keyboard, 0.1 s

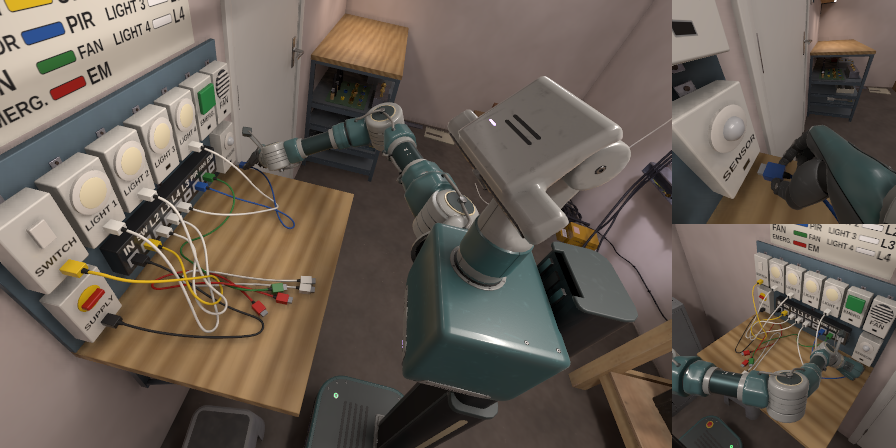R -206 673 910, -63 77 14, 20 -1 98, 7, tips 15 32 124, 16 63 125, 6 45 63, -10 42 56, -22 42 51. Base. Camera 738, 11 71 70, 99 -15 0

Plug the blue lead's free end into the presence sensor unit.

> a1 x7
